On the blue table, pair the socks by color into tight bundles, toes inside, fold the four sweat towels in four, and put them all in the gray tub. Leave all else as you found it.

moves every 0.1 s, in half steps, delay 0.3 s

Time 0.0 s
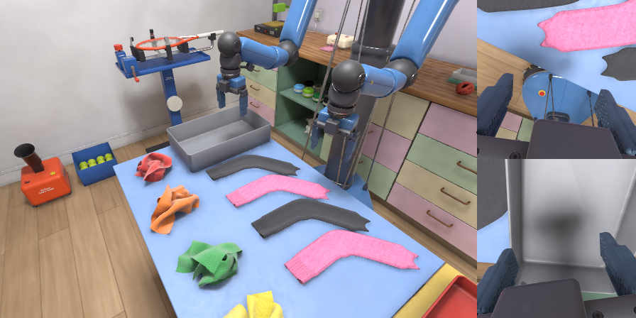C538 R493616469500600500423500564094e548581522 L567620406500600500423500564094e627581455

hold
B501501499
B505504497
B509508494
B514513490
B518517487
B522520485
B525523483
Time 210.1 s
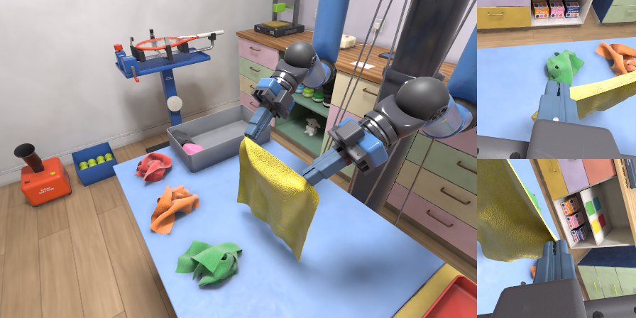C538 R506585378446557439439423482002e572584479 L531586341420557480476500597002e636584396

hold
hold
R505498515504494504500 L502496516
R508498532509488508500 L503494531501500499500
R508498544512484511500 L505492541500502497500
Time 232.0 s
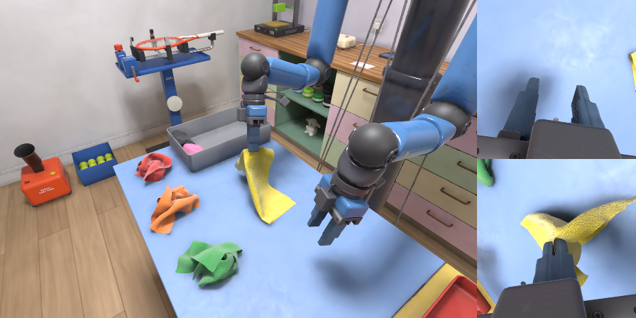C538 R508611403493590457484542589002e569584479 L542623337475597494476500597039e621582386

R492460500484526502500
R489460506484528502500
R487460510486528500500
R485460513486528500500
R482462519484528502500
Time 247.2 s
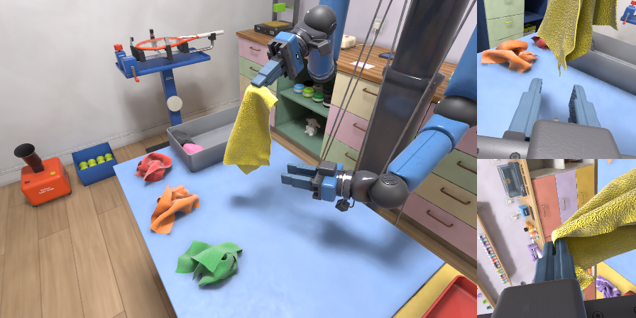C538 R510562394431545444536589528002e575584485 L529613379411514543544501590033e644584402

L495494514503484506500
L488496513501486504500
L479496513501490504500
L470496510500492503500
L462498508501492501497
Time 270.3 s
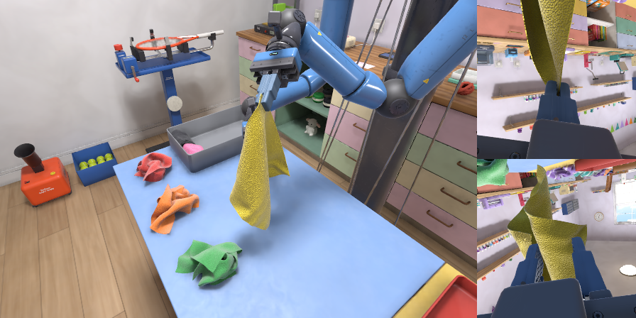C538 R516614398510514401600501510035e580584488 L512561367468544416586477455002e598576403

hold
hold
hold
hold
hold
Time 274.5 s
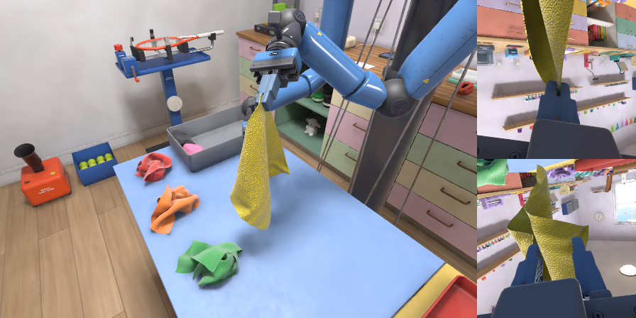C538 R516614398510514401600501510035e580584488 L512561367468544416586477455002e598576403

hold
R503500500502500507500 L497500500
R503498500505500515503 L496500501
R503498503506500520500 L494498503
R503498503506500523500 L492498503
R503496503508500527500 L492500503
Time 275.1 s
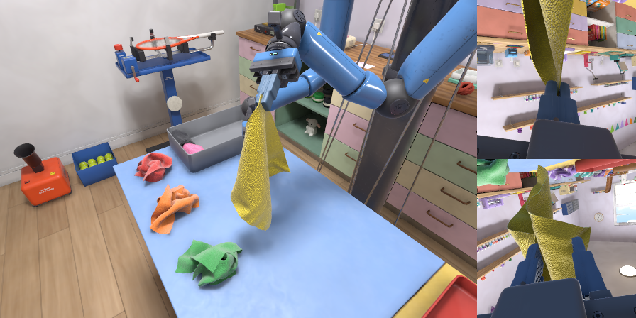C538 R517614397509516402599506510035e581584488 L511561367468544416586477455002e598576403

R503496503508498530500 L492500503
R503498503508498530500 L490500504
R503498503508500530500 L489500503
R503498503508500532500 L489500503
R503496503509500534504 L489498503
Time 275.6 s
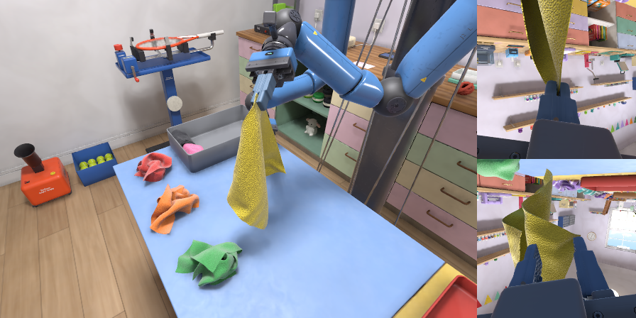C538 R517614398504525403594531512038e585584490 L509561368468544416586477455002e596575404

R503496503509500534500 L490498504
R504496504509500534505 L490500504
R503496503509500534500 L489500503
R503496503509500534500 L489500503
R501496501509500534500 L490500504
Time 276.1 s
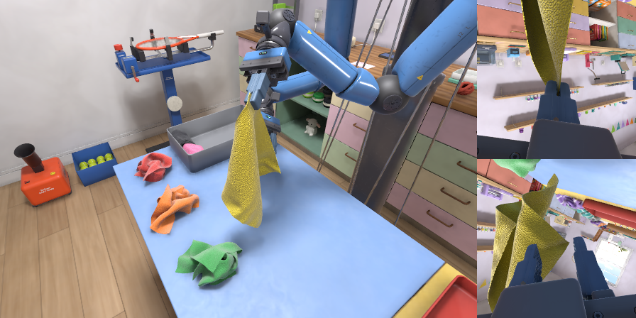C538 R518613399496532405582556515043e590583494 L506561369468544416586477455002e593573404

R501496501509500534500 L492498503
R501496501511500532500 L493498502
R500496500510500530504 L493500502
R501496499510498530500 L492500503
R500494497513498529505 L492500503
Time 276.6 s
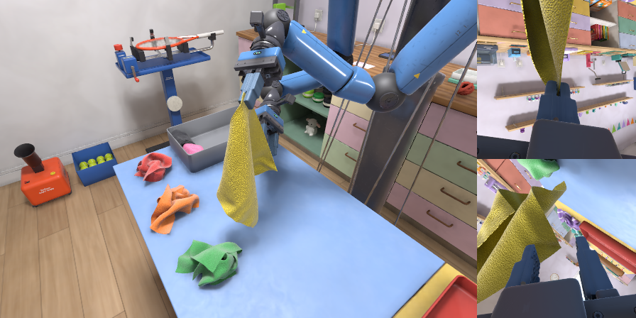C538 R518612400483538409557579523043e594581498 L503561370468544416586477455002e591572405

R501494496516498529500 L494498503
R503494494516498529507 L494500503
R503494494515500531500 L493500502
R503494494513500529500 L493500502
R503492494515498528500 L494498503
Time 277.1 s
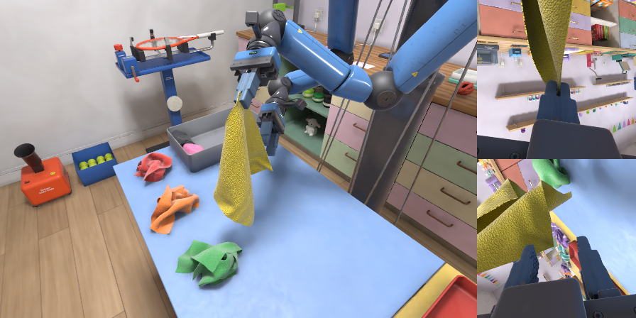C538 R519611399474543414535588534050e594581502 L501561370468544416586477455002e590571405

R503492491516498529503 L493498504
R503492491515498531500 L493500502
R503494491515498531500 L493500502
R503494491515498531500 L494500503
R501492490515498531503 L496500501
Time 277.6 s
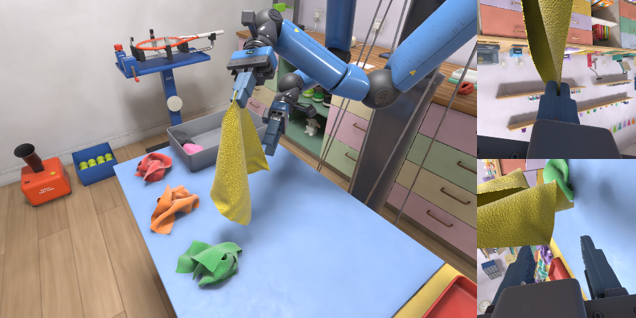C538 R519609397462546420508588547053e592580506 L499561371468544416586477455002e588570406

R501494490516500529500 L496500501
R501494490516500529500 L496498501
R503496491515498531500 L496500501
R503496491513498529503 L497500500
R500496492515498528500
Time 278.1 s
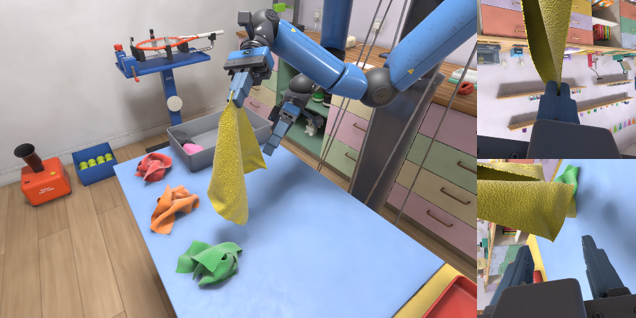C538 R520607394450544426482579559056e587580508 L497561371468544416586477455002e587569406

R500498492515500528500 L499498501
R501500493518500528500
R500500492520500525500
R497500492523502522500
R497502492526504522500
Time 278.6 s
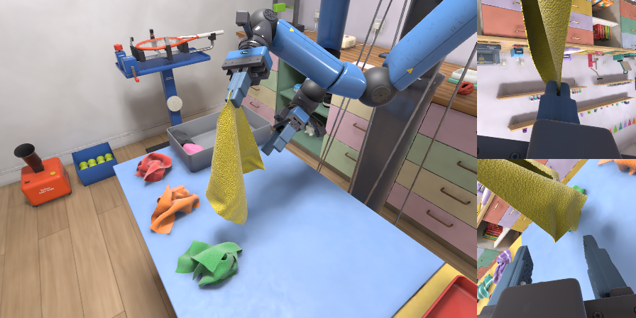C538 R520607392439539431461562569059e583581507 L497561372468544416586477455002e586569406

R498502490527504524500
R497502489526504522500
R496502490526504522500
R497502492524504521503
R497502492520504519500
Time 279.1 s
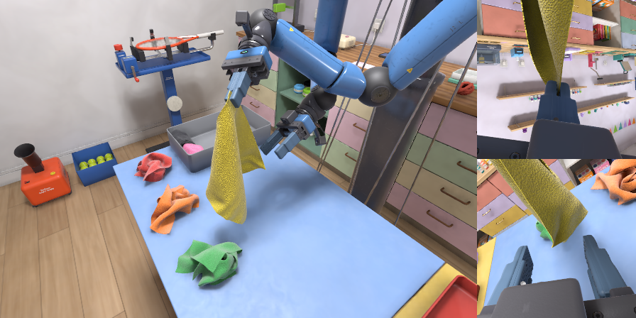C538 R519607389428539443452531582059e579583500 L497561372468544416586477455002e586569406

R496504493519502518500
R496504493517502514500
R497500494514502511500
R500500497
R501500499501500501500
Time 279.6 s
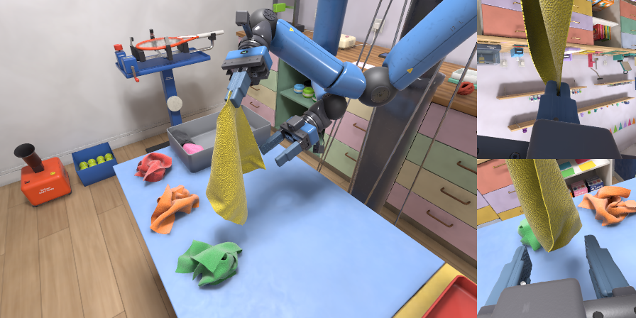C538 R518608387420535452451506587062e577584493 L497561372468544416586477455002e586569406

hold
hold
hold
hold
hold
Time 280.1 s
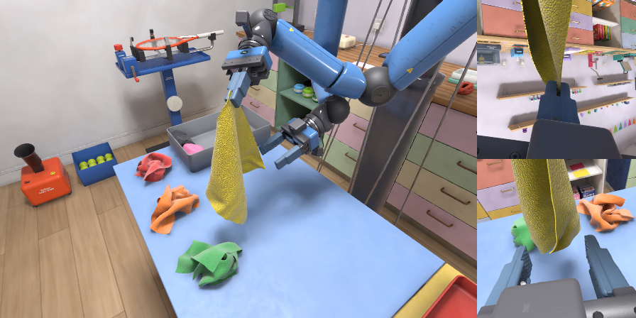C538 R518608386418534454451500587062e576584492 L497561372468544416586477455002e586569406

R493502499
R484506496500500500497
R480508492
R477510492
R477510492
R479510493501502501500
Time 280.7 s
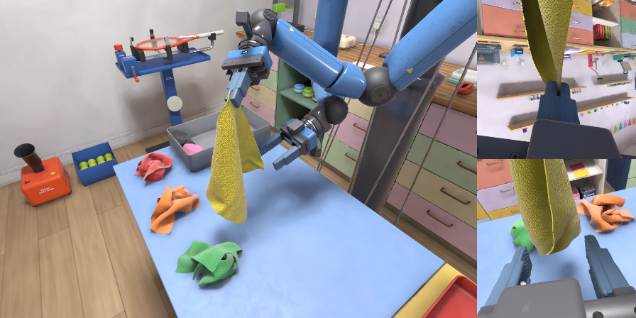C538 R516609385418534454451500587062e576584491 L497561372468544416586477455002e586569406

R481506493
R484506493500500500500
R490504496
hold
hold
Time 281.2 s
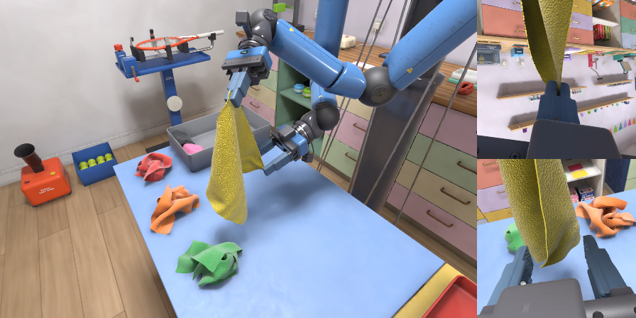C538 R510611383417534455452500588059e576584487 L497561372468544416586477455002e586569406

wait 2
R500500500500500500491
R500500500500500500481
hold
R501498501500500500471
hold
R500500500500500500490
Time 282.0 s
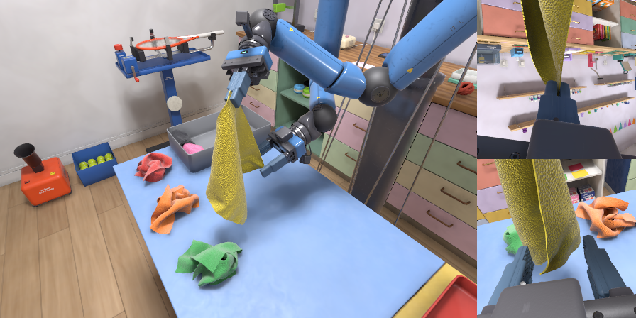C538 R509612383418534455452500588044e576584487 L497561372468544416586477455002e586569406

hold
R500500500500500500490
hold
R500498500500500500495
R500498500500500500495
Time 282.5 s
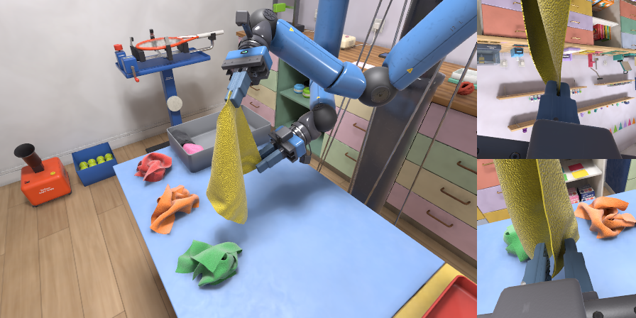C538 R509612383418534455452500588009e576584487 L497561372468544416586477455002e586569406

hold
hold
hold
hold
hold
hold
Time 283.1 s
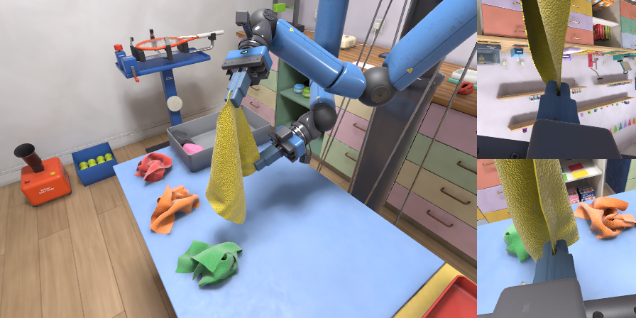C538 R509612383418534455452500588002e576584487 L497561372468544416586477455002e586569406

hold
R499498504506496503500 L504500496504500504500
R496496510510494504500 L510500490509500511500
R495494514514492505500 L512502487510500515500
R493492516517490505500 L514502486512500517500
R493490516519488507500 L514500486513500521500
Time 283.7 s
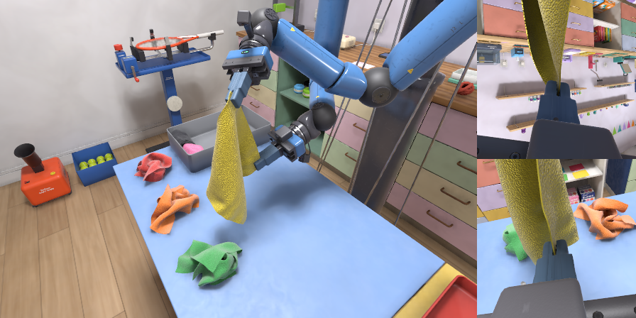C538 R509612384418535454450496586002e576584488 L497561371466545418587482454002e588570405

R492490517520486508500 L517500486515498522500
R490492519523486508500 L517502483515498522500
R490490519523486508500 L517502483516500524500
R492490517523486508500 L519502483516500524500
R493490519523486508500 L519502483516500524500
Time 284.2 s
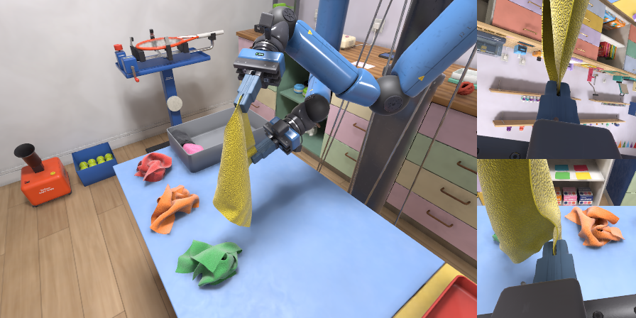C538 R506609388422538451441476577002e578584493 L502561366457548423589506454002e595574402

R493488519523486508500 L518502484516498524500
R493488519523486508500 L517504486517498522500
R495488517521486509500 L518506487517498519500
R496486516521486509500 L521506490517498517500
R496484516521486509500 L522508491519498515500
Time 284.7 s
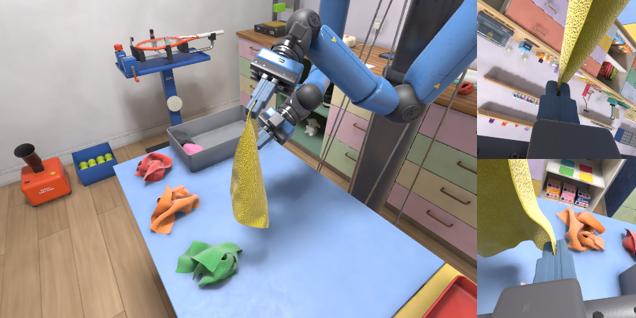C538 R504606394426544450433455559002e580583496 L507563361446549432584535459002e604578398

R497482517521484509500 L525510491520496514500
R499482518521484509500 L527512495522496515500
R500482520521484509500 L528514497522496515500
R500482520521484509500 L530516498519496515500
R502480518521484509500 L530516498519498515500
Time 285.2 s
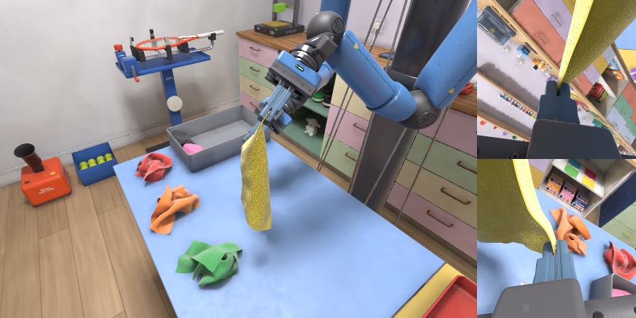C538 R503601399429548448431438537002e583583499 L514566359440553440579554470002e612581396

R503482517521484509500 L530516501519498515500
R503482514521484509500 L530516501520496514500
R506482514521484509500 L528518505521494512500
R507482515520484508500 L528520508521494509500
R509482517521484507500 L530522509523492508500
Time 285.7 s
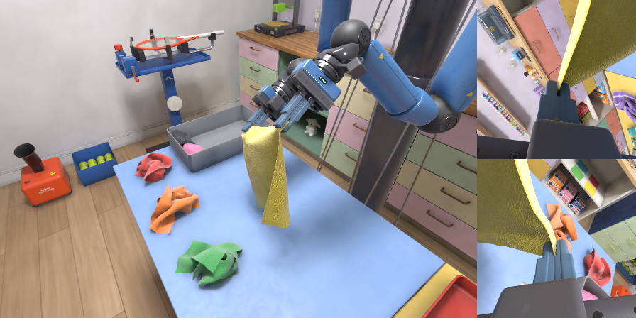C538 R504597403433552447433428515002e585582500 L521570359435555447571568482002e625584395

R512482517523484508500 L533524512523490508500
R514482517521482509500 L536526515523490508500
R516480518521482509500 L538526515524490507500
R516480518523484508500 L539526518524492507500
R516482515521484507500 L537528516523492508500
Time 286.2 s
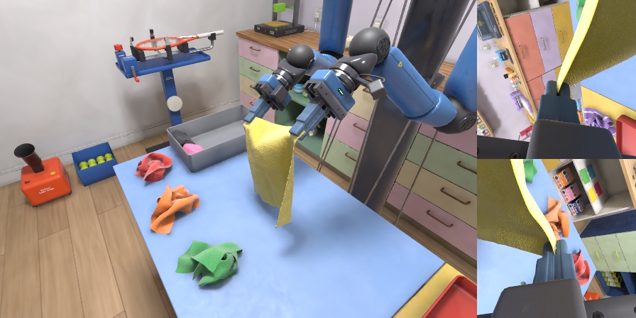C538 R507591408437558448439422486002e586582502 L531577363434560455565576506002e636584396

R514484514519484507500 L533526515520492508500
R512486514516486507500 L529522514519492507500
R510488513514490505500 L524518512516494504500
R509490508510492504500 L520514508511496503500
R504494504506494503500 L511508505507498501500
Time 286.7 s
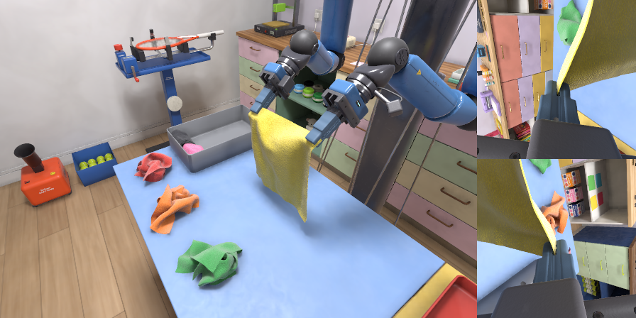C538 R511587412440563450448422465002e587582503 L540583367433563462559577524002e650583398

hold
hold
hold
hold
hold
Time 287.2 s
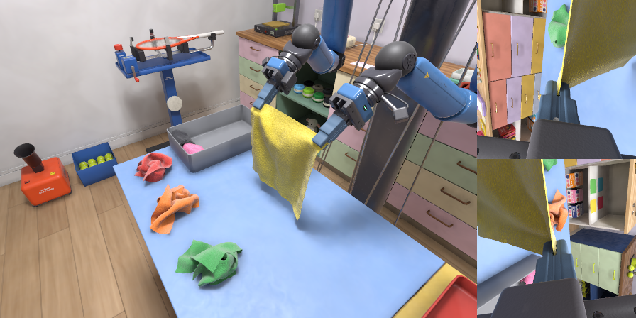C538 R512586413441564451451423459002e587582503 L543585368433565465558576530002e654582398

hold
R513504510501500499500 L513506507500498500500
R524510518503500497500 L526512516501498499500
R532514522503500497500 L533516521
R532518522503500494500 L531518519503500497500
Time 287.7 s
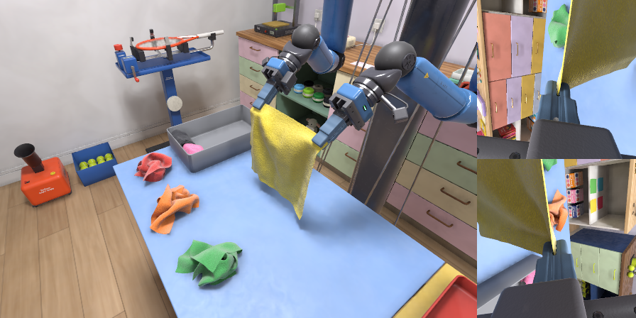C538 R513586414441564451451424459002e588581504 L544586369433565464558576530002e655582398

R524520518503500494500 L524520515504500496500
R516522510504500496500 L516522510504498496500
R509526505506500494500 L509526505504498493500
R506528506507500493500 L504528504504500490500
R501528501508500491500 L501528501504500490500
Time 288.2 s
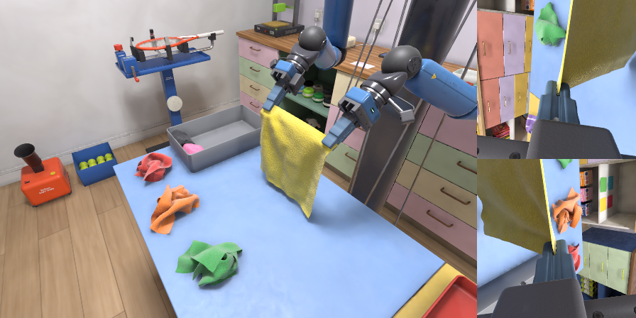C538 R520591419444568453448427456002e591579511 L551591373435568465560574532002e663580397

R496528496507500490500 L496528496505500491500
R486528492505500491500 L487528490507500490500
R477528486508500491500 L478528485505500489500
R470528479510500490500 L470528479505500489500
R464528477508500489500 L464528477507500487500
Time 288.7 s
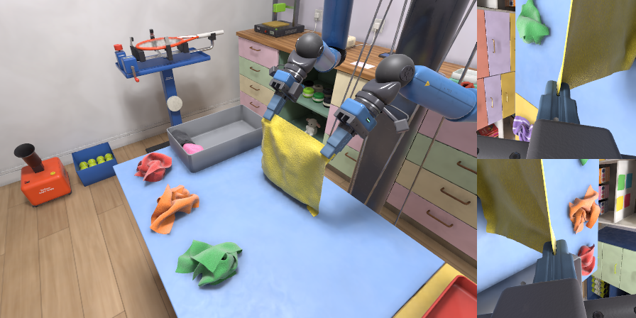C538 R519600418450576458441435451002e590580508 L549600372442576469567565536002e660581398

R464528477508500489500 L464526477507500487500
R466528478508500491500 L466526475505500489500
R468526478508500491500 L468526478507500490500
R471524481507500490500 L471526481507500490500
R471526481508500491500 L471526481504500490500
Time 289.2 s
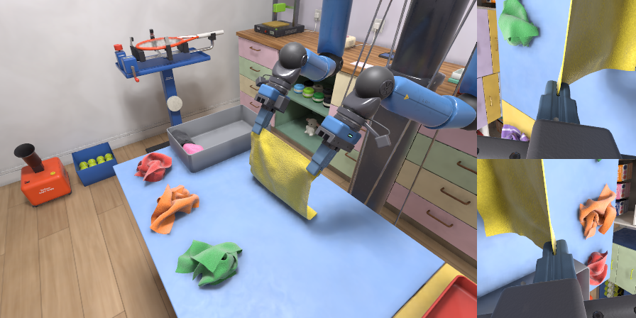C538 R510608412457583464436444447002e582584494 L541607366450583473573556539002e644584398

R471528481508500491500 L471526481504500490500
R469528481507500490500 L470528479505500489500
R469528481505500491500 L470528479505500489500
R470528479507500493500 L470528479507500490500
R471526481508500491500 L471526481505500491500
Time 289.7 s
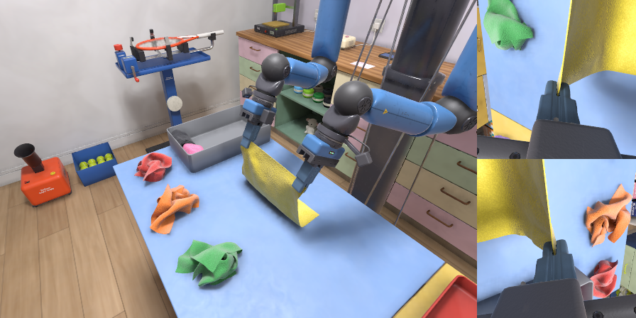C538 R501616406466589471431455443002e573584482 L531616360460589479579545542002e631584394

R473524482507500493500 L473524482504500490500
R474524484507500493500 L474524481504500490500
R476522485507500493500 L476522482505500491500
R477518486506500494500 L477520486504500493500
R481516488503500494500 L483516489503498494500
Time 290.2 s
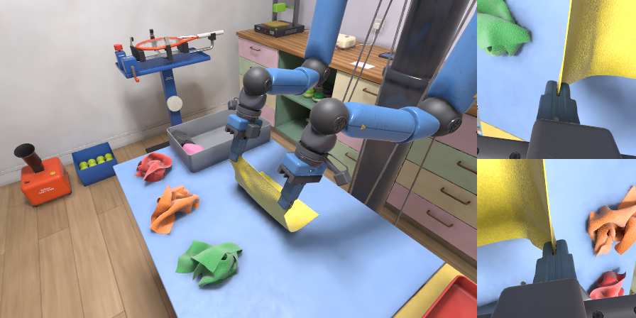C538 R494623401472593477428464440002e564582473 L524623355468593483582537544002e618582390

R487512490501500496500 L487512490501498496500
R493506496501500499500
R499500499 L499500499
hold
hold
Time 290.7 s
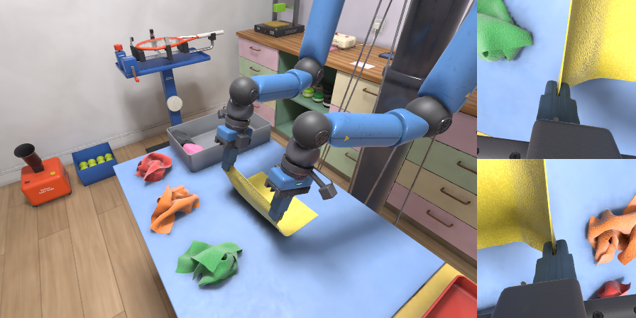C538 R489627398477595480427469439002e558581467 L519627352472595485583532545002e611580387

hold
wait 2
R509502505499500501500 L510502507499500501500
R516506512496500504500 L519506515499500504500
R523508517495500509500 L527508521497500509500
R527508521493498510500 L530508523496500510500
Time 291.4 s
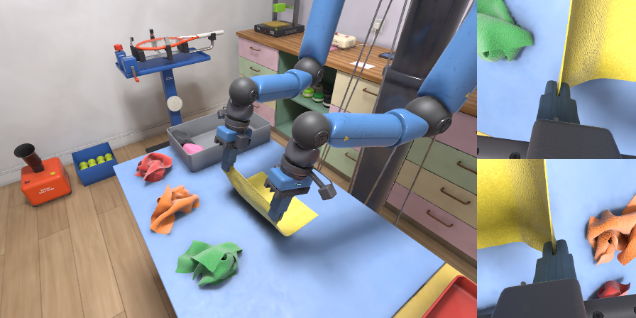C538 R489627398476595480427469439002e559581468 L520627352472595485583532545002e612581388

R529510522492498509500 L532510525493500510500
R529512522492500509500 L532512525493500510500
R527514521492500511500 L533514523495498511500
R527516521492498511500 L532516525495498511500
R529518522490500510500 L533520523493498513500
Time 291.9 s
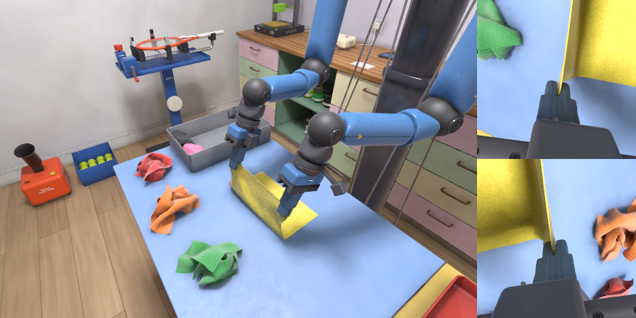C538 R497630404469591473431459441002e569584479 L528630359463591480580542543002e626584393

R530522523489502512500 L534522525492496514500
R530524523489502514500 L533524526492496514500
R529526522490500513500 L532524525492496514500
R526524519490500510500 L529524522493496513500
R522524518490502510500 L526526519495496511500
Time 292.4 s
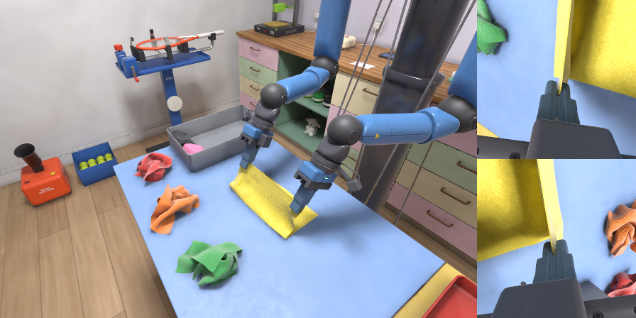C538 R505636410458584465436445446002e581584492 L537636366453584473573554542002e643584397

R520524517493502510500 L523526517495496511500
R520524514495500509500 L520522517495496509500
R519524512493500507500 L520522517496496507500
R517524514494502506500 L519522515495496509500
R516520512494502506500 L516520512496496507500
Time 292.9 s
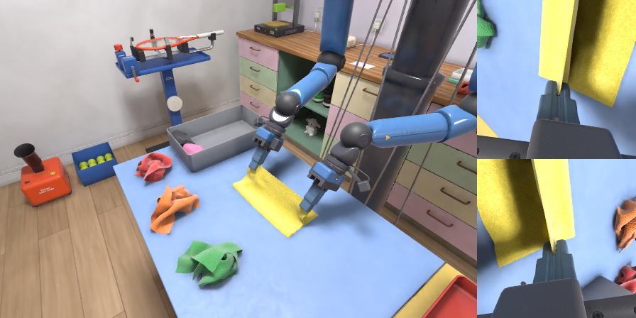C538 R511643415450576459441436451002e588582502 L544643371446577466565564541002e655582397

R514518511494500506500 L514520511497498506500
R511516508496500504500 L513518510497498506500
R510512507 L510512507496498504500
R506508503500500503500 L504506504
R501502501
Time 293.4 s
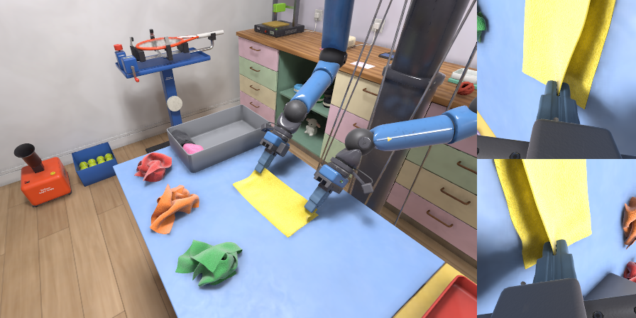C538 R515648418446572456444430455002e590580507 L549648375442572461559570541002e659581395

hold
hold
R500500500499500499505 L500498500500500500510
L500498500500500500505
R500498500500502500506 L501500499500498500506
